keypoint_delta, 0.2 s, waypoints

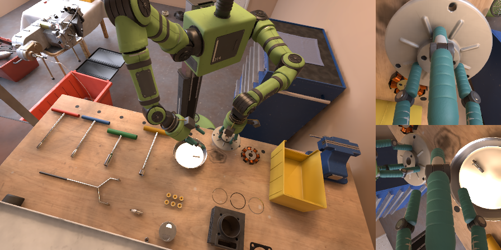R 93 618 337, 71 70 -3, -39 36 -85, 60. L 236 692 406, 0 100 0, -48 0 88, 51. Camera 760, 7 83 55, 100 -8 0

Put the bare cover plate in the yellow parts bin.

R500500500500500501500500501 L511487497507501485495499506
